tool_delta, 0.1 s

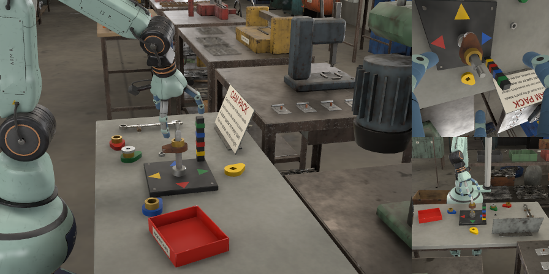R -85 439 1223, 12 93 36, 29 -38 88, 126, tips 0 -71 147, 61 36 147, -61 35 147. Base. Camera 640, 0 38 92, 100 0 0

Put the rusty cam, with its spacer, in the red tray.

R500510503529500500486t500506500i491495499m508495499
